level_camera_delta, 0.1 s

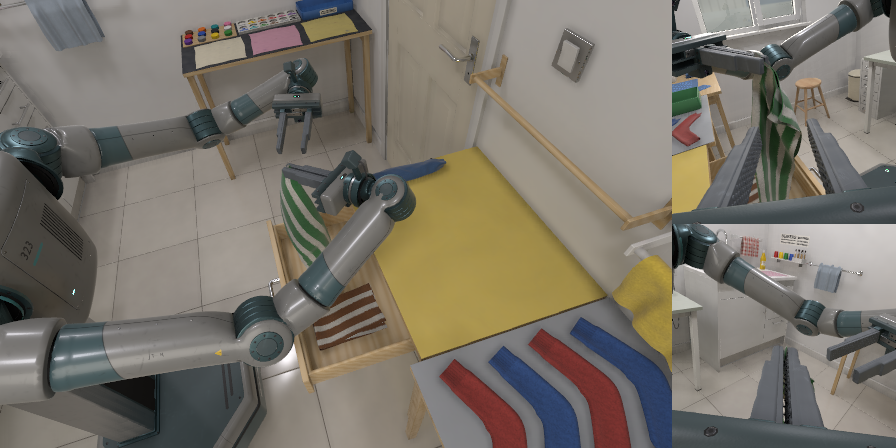R -153 550 609, -81 18 55, 56 1 83, 3. L -171 597 751, -9 22 -97, -100 0 9, 51. Base. Camera 1641, -7 77 63, 100 9 0

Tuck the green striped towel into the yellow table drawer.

R498500500500494500498 L502496497499504500500 B500500500
